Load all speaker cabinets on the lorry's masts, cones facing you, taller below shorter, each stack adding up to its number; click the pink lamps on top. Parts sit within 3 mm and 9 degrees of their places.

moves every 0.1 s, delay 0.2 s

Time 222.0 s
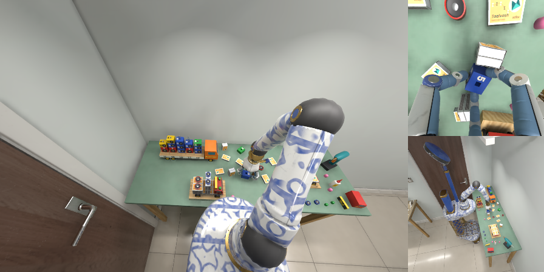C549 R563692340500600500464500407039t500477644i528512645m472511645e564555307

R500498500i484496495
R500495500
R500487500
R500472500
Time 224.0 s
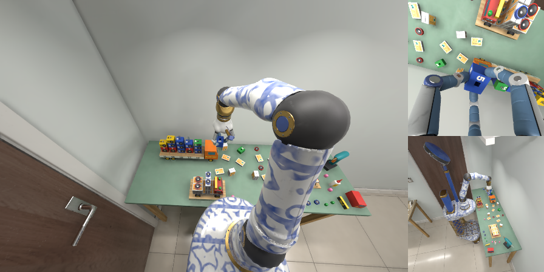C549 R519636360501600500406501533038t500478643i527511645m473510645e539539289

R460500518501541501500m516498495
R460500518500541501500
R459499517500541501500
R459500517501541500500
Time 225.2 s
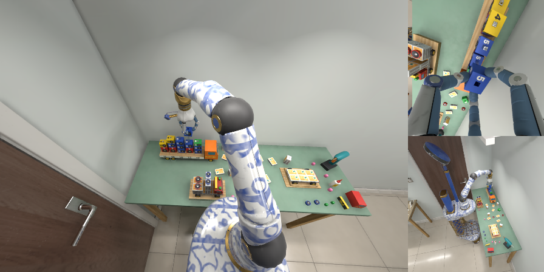C549 R478636378500600499520501598038t500478643i527511645m473510645e516555309

hold
hold
hold
hold
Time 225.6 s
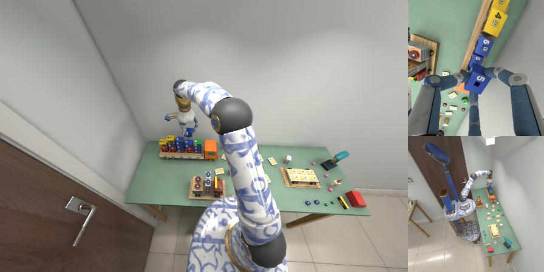C549 R478639378501600500520500598038t500478643i527511645m473510645e515555309

R500501499501499500500
R498503498503497500500
R497504497505494500500i483497494
R498504498504495500500
R499504499m517498495
R500505500
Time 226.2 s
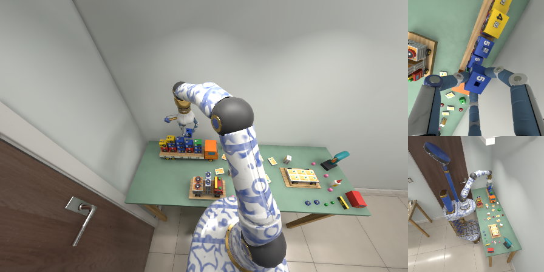C549 R477640378501600504516496599038t500478643i527511645m473510645e516554308

R500505500
R500505500
R500505500
R500505500
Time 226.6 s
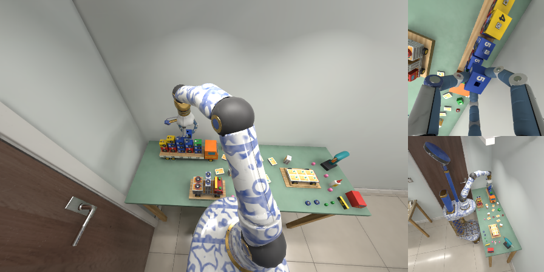C549 R477642377500600505514495599038t500478643i527511645m473510645e515554307

R501505500
R501505500
R500505500
hold
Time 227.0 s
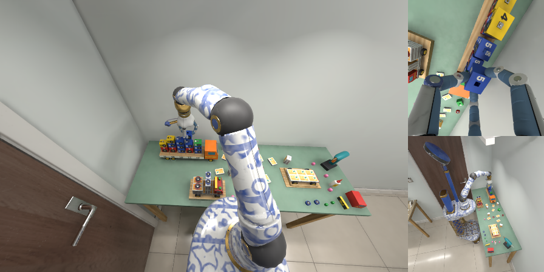C549 R477644377501600505514495599038t500478643i527511645m473510645e515554308

R500501500
hold
hold
R500502500
R500506500i488497496m512497496
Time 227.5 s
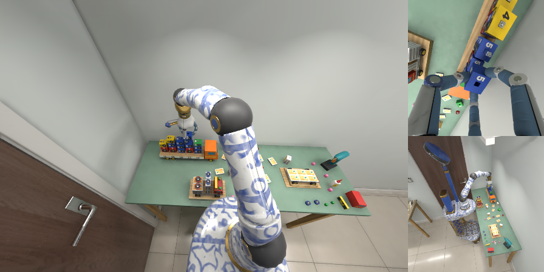C549 R477646378501600505514495599038t500478643i527511645m472510645e515555308

R500513500t500501500i496499499m505500499
R500517500t500499500i501500500m500501500
R500514499i501501500m499501500
R500508499i499500500m501500500
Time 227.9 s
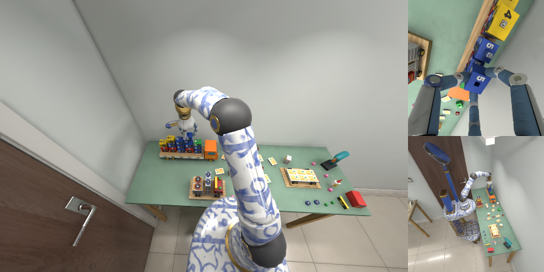C549 R477649378501600505514495599038t500478643i528511646m472510645e515555309

R500503500t500499500i499500500m501500500
Rt500496500i502502500m497502500
R500500500t500490502i505506500m495506500
Rt500489502i505507500m495508500
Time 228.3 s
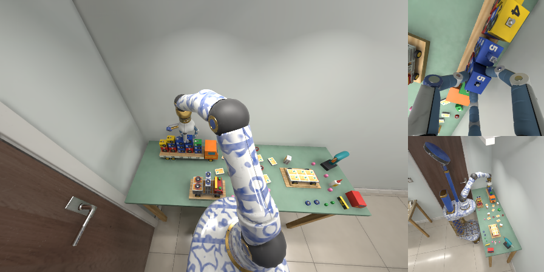C549 R477653377501600505514495599041t500477643i529512646m471511646e514557310

Rt500491503i502504501m499505501
hold
hold
R500494500t500499500i499500500
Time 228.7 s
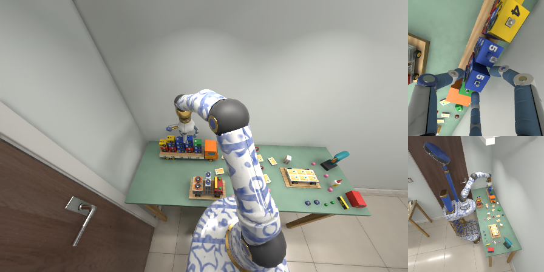C549 R477653377500600505514495599056t500467645i533518646m466517646e514557310

R500488500
R501481500
R502478500t500498500i500501500m500501500
R509484500500498500500
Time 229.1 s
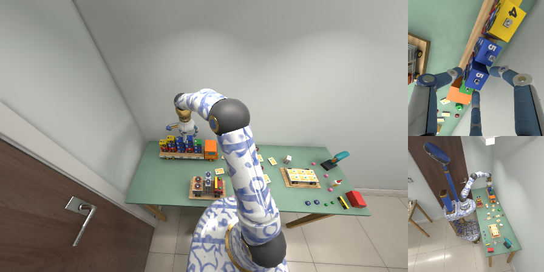C549 R477651377500600505514495599058t500463647i533518647m467518647e514556309

R520493502500496500500t500499500
R538498504499493500500
R554500506499489499500m499500500
R564500506499487499500
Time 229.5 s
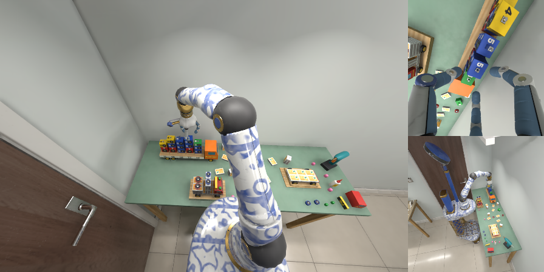C549 R481644378500600505511495599060t500462647i533519647m467519647e518553307

R567500506499486500500
R569499506499486500500
R570500507499486499500
R568504507499486499500
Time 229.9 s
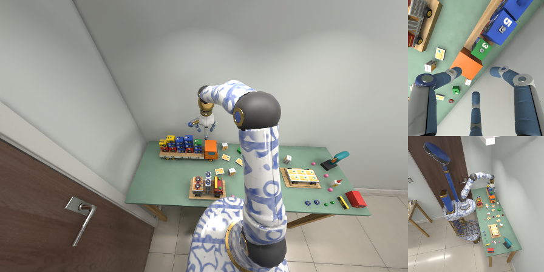C549 R506644380499600504493496600060t500462647i533519647m467519647e530549306

R568511506498486499500
R568524506498485499500
R568538507499486499500
R562550507500487498500
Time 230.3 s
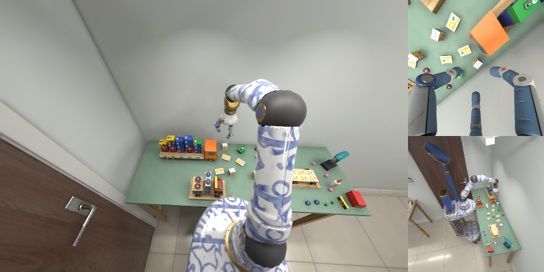C549 R535646382499600502473498596060t500462647i533519647m467519647e542550307

R552555505500489498500
R535553503500493499500
R518545502500496499500
R506530501
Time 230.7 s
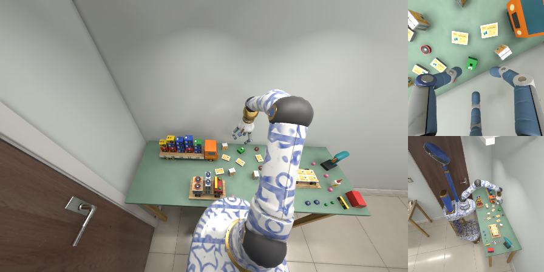C549 R561666385500600500455500589060t500462647i533519647m467519647e555559316

R500516500
R499506499501500500500
hold
hold
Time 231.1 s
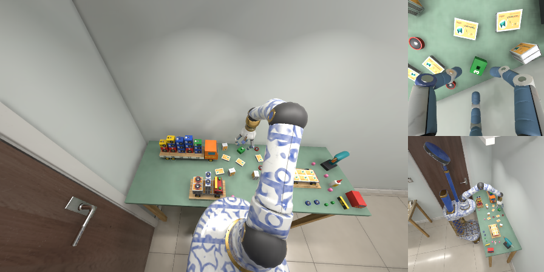C549 R566679385500600500452500587060t500462647i533519647m467519647e558567321

hold
hold
R500502500
R499507500
R499517499
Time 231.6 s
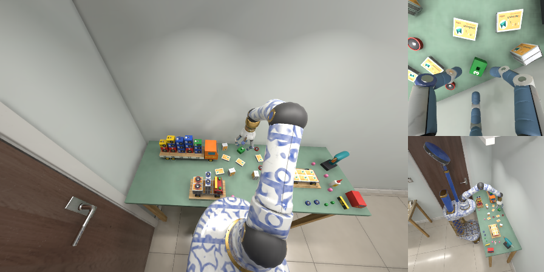C549 R566680385500600501452499587060t500462647i533519647m467519647e558567321

R499525498499501500500
R499529499
R500528500t500503500i497498500m503499500
R500520500t500508500i493496500m507496500
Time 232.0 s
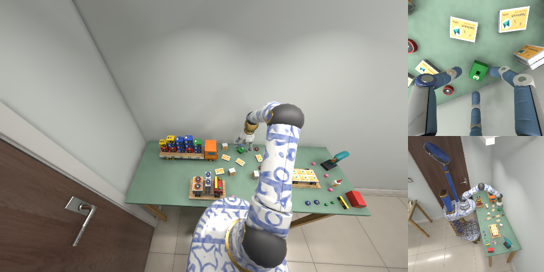C549 R566687385500600500452500588060t500462647i533519647m467519647e559570324

R500511499t500512500i490494500m510494500
R500504500t500512500i490494500m510494500
Rt500500499i497499499m503499499
Rt500500498i492497496m508497496
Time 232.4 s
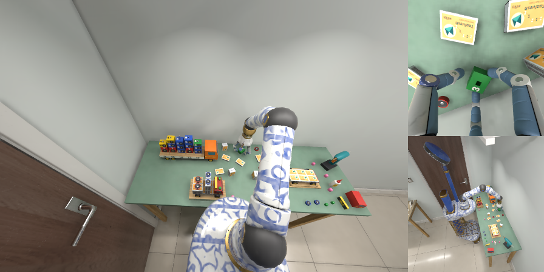C549 R565695385500600500452500588048t500469647i528516647m471516647e559576327

Rt500504497i486494494m514495494
Rt500509496i483493493m517493493
hold
hold
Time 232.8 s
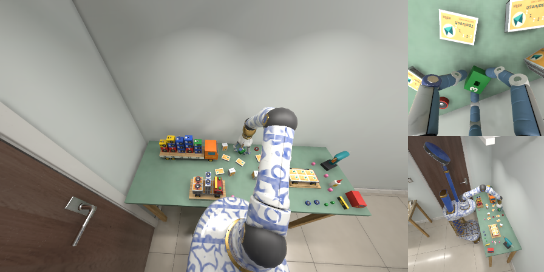C549 R565696385500600500452500588042t500474645i527512646m472513646e559576327

R500497500t500503499
R500492499
R497479498500498500500
R493466497500495500500
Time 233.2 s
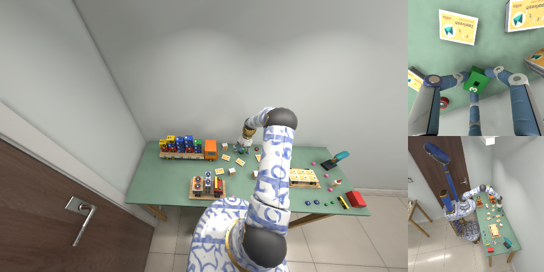C549 R565695385500600500452500588039t500477643i527511646m472512646e559576327

R483454492500487500500
R470447487500478500500
R457443484500469500500
R449443482500463500500
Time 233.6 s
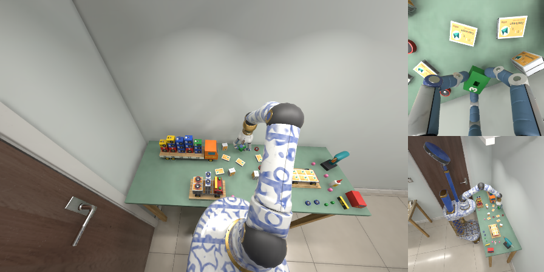C549 R562682383500600500444500583039t500477644i527511646m472512645e557566321

R446444483499461500500
R445444485499460500500
R443448488499460500500m517496494
R443455491499461500500
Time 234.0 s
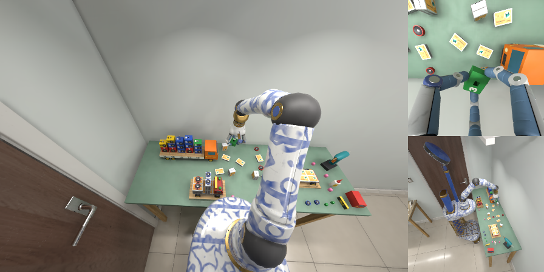C549 R542659376500600501411500547039t500477644i527511646m472512645e551551308

R442469494499460500500
R442483496499460500500
R442493499500460500500
R442498502500461501500
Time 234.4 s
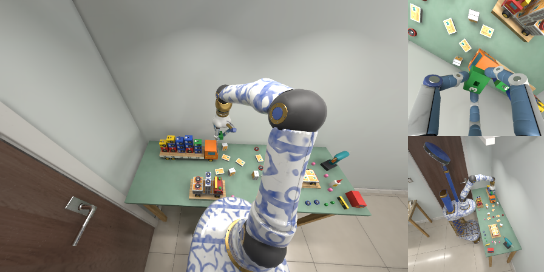C549 R518640372501600501400501490039t500477644i527511646m472512645e544546302

R441500504500461501500
R441500506500461501500
R441500509500462500500
R443500511500463500500
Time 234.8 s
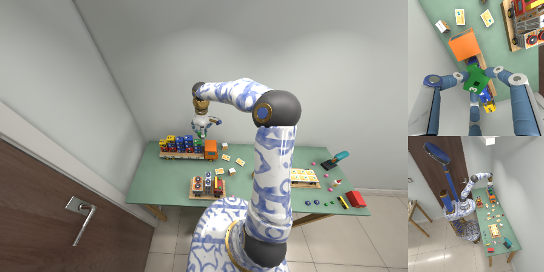C549 R494638373500600500422500437039t500477644i527511646m472512645e537551309

R451501511500468501500
R461501510501475501500m517497494
R477500506501485501500
R489501503501493500500i483496494
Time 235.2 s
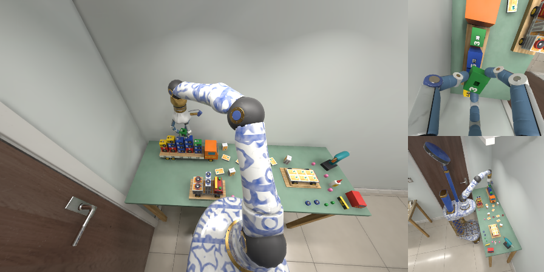C549 R470638377500600499466499406039t500477644i527511646m472512645e526562320

R497504501
R500507500
R501506500500500501500
hold
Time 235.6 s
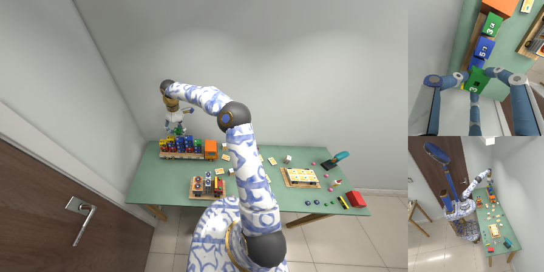C549 R464639379500600500480500402039t500477644i527511646m472512645e521567322

hold
hold
hold
R500500500499499500500i483497494
R500502500498497499500
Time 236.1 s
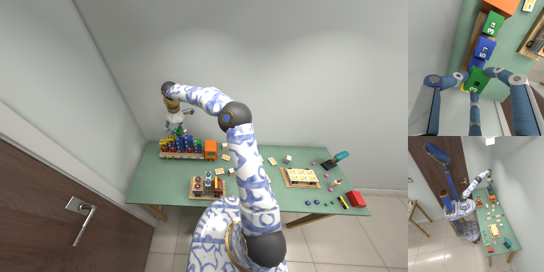C549 R464641379499600500480500402039t500477644i527511646m472512645e521567322

R501503501496495499500
R501502501496494499500
R501503501496495499500
R500504500498497499500
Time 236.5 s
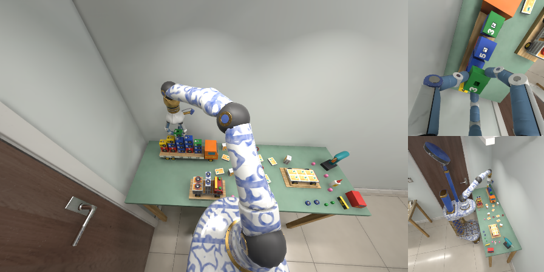C549 R464641379500600497484497401039t500477644i527511646m472512645e521569324

R500505500
R500505500
R500505500
R500505500
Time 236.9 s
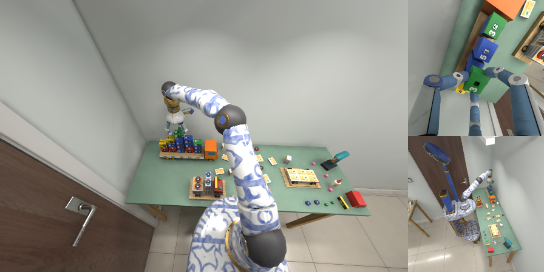C549 R464643379502600494489494401039t500477644i527511646m472512645e519572325

R501505500
R501505500
R500504500
R500504500i482497494
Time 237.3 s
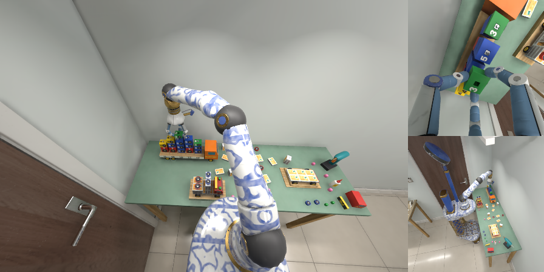C549 R464645379502600494489494401039t500477644i527511646m472512645e519573326

R500504500
hold
hold
hold
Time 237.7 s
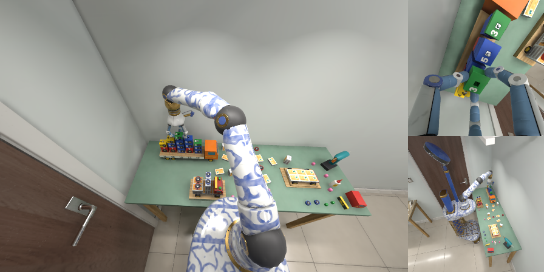C549 R464647379502600494489494401039t500477643i527511646m472512645e519573326

R500501500t500502500
R500503500i487496496m513496496
R500504499t500501500i495499499m505499499
R500503499t500500499i500501500m500501500
Rt500499499i501501500m499501500
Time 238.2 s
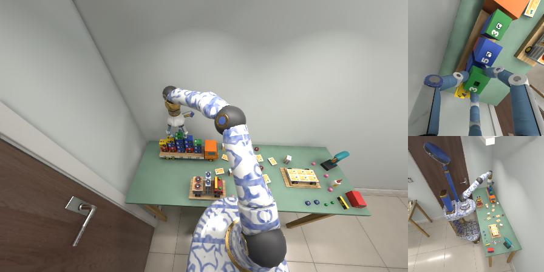C549 R464648379502600494489494401039t500477644i527511646m472512645e519573326

Rt500498500i501501500m499501500
Rt500497500i501501500m499501500
Rt500493501i504503500m496503500
Rt500491502i504505500m496505500
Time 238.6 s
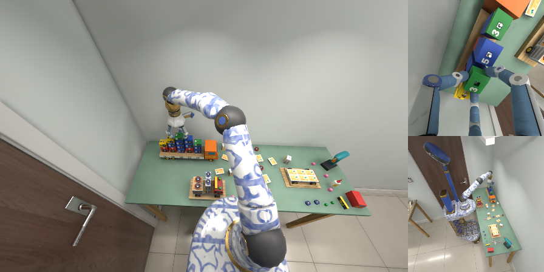C549 R464649379502600494489494401043t500476643i529512646m470513646e519573326

Rt500492502i502505500m498504500
Rt500494502m500503501
hold
hold
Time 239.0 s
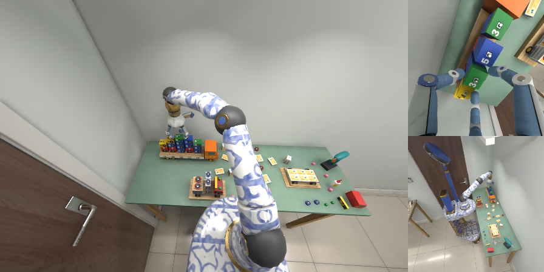C549 R464649379502600494489494401055t500467645i532516646m467517646e519573326

R501495500t500499500i500501500
R501489500
R504487498500502500500
R510489496500505500500t500503500i498499500m503499500
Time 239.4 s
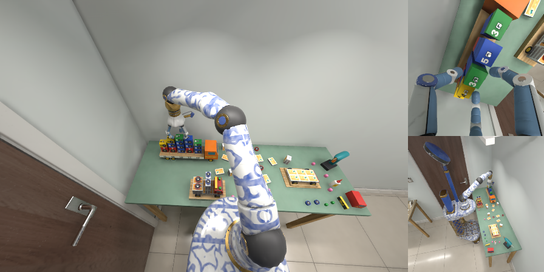C549 R464648379502600494489494401058t500463646i532518646m467518647e520573326

R525494491500511501500t500508500i493496500m508496500
R541497487500518502500t500512500i490494500m511494500
R554499482500525503500t500512500i490494500m511494499
R561499480500528503500t500501500i499499500m503499499
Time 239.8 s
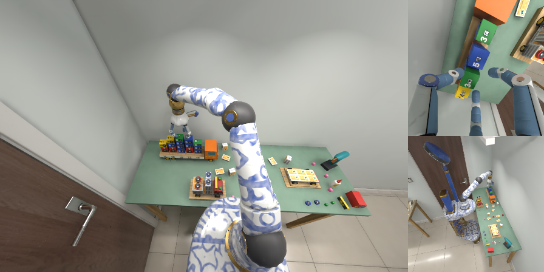C549 R472644376500600494477494403048t500469646i528516646m472516647e525568323

R564499479499529502500t500505498i493496498m508496497
R565499480499530502500t500503500i497498500m503498500
R565500481500529502500t500504499i496498499m503498499
R566500481501529502500t500507498i492495497m508495497
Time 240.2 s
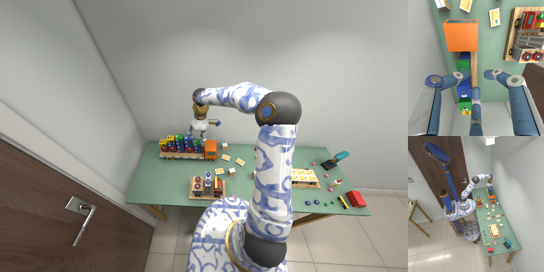C549 R497644368494600496441493420030t500477646i521512646m481511645e542552311

R565499482501529502500t500499501i500500501m499500501
R565499483501530502500t500502500i496498499m504498499
R565500484501529502500t500497502i503502502m496502502
R565500484501529501500
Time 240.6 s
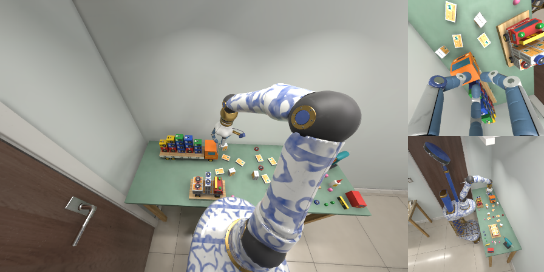C549 R521644361490599501415492448019t500482645i515509644m485508644e551542294

R566500484501529501500m497502502
R566500485502529500500
R566500486502529500500
R566499487502529500500
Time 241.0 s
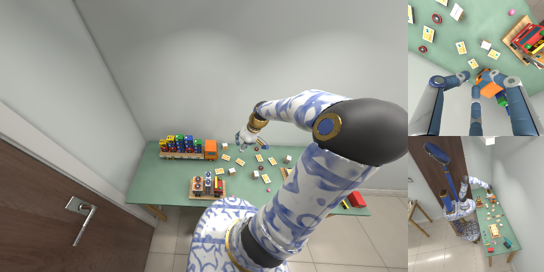C549 R548644354489599508401489488025t500479647i518510646m482510646e554537281

R566500487502529499500
R566500488502529499500
R567500489502529499500
R568500490503530499500e519505499
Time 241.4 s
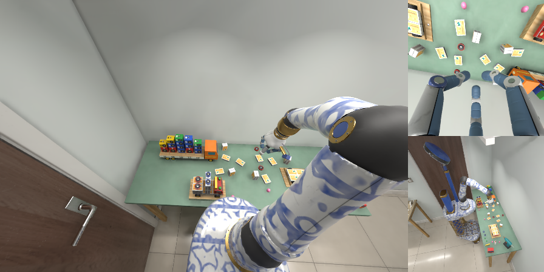C549 R580644348494599516407488535026t500479647i518510646m482511647e557537276

R567500491503530498500e521506501
R566499491502529498500
R567499493502529498500
R567500494502529497500
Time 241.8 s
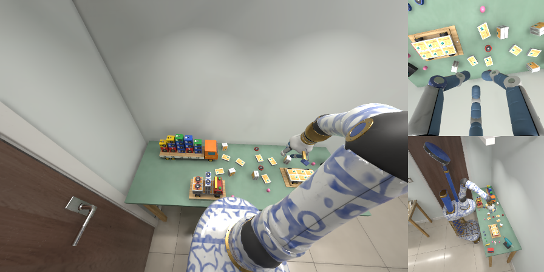C549 R609644343503598521431487571026t500479647i518510646m482511647e564539276

R567500495502529497500
R567501496501529497500
R568506497501530497500
R569514498501530496500
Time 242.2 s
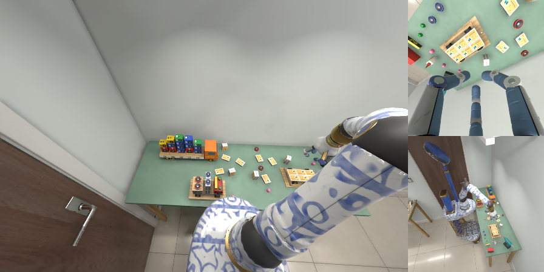C549 R638644340514597519467486593026t500479647i518510646m482511647e574544279

R568529499501529496500
R568544500501528496500
R563554501501526496500
R552557502500522496500
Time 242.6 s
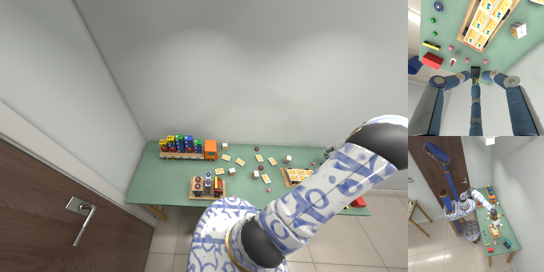C549 R667653338524596512509486599026t500479647i518511646m482511647e588556289

R534553502500515497500
R518546502500508498500
R506530502
R501517503
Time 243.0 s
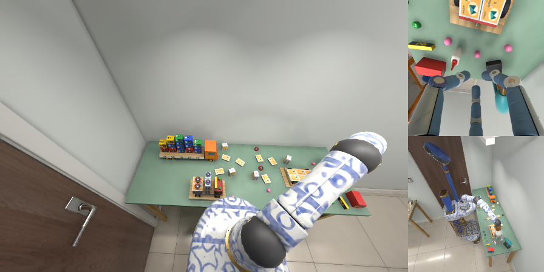C549 R687675337529596504536486592026t500479647i518511646m482511647e602581299

R499506502
hold
hold
hold
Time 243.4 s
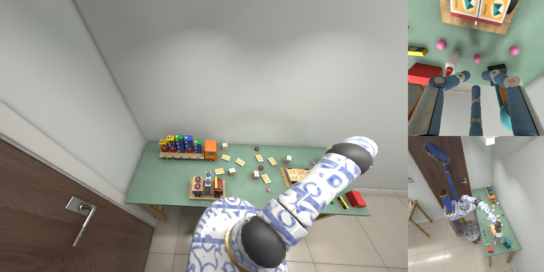C549 R688682338530595503537485592026t500479647i518511646m482511647e604587301

hold
R499502501
R499504501
R498510501
R497517502
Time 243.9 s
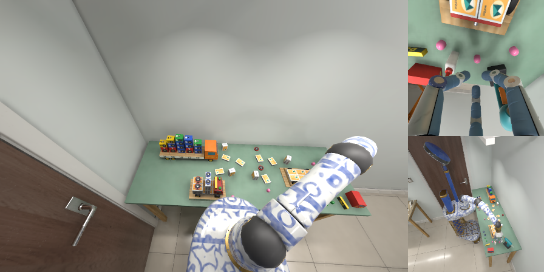C549 R687682338530595504536485592026t500479647i518511646m482511647e604587301

R497523502
R498524501501500499500
R499523500
R500519500t500503500i498499500m503498500
